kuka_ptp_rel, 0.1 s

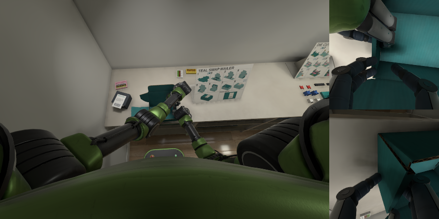R joints -20 -10 86 -32 -63 -55, 458 -117 35, 40 32 -86, -16 95 28, 6, tips 0 -13 145, 12 11 145, -12 11 145. L joints -41 31 44 -27 -99 -46, 500 -92 91, 4 -8 -100, -1 100 -9, 25, tips 0 22 145, 12 -21 146, -12 -21 146. Torso joints 797. Base. Camera 86 -4 979, 39 -2 -92, -6 -100 0

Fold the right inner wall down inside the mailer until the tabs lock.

R: GRIP(0.0)
L: PTP_REL {A1 0.12, A2 0.04, A3 -0.67, A4 -0.01, A5 0.61, A6 0.18}
L: GRIP(25.9)
